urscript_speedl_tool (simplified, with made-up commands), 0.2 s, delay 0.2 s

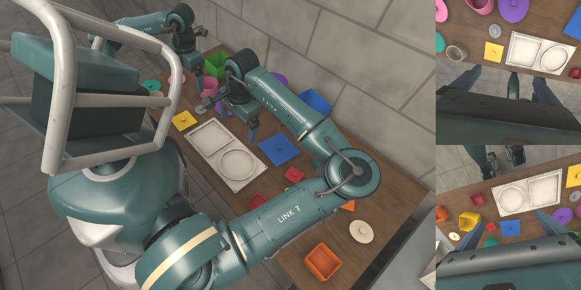R 44 535 430, 0 100 0, -61 0 80, 110. L -107 539 642, 0 100 0, 61 0 -79, 110. Base. Camera 811, -2 83 56, 100 2 0

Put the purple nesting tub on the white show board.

right: speedl(in_tool([0.000, 0.000, 0.000, 0.00, 0.00, 0.00]), a=5)
right: rq_move(0)
left: speedl(in_tool([0.000, 0.000, 0.000, 0.00, 0.00, 0.00]), a=5)
left: rq_move(0)
set_base([0.175, 0.065, 0.04])
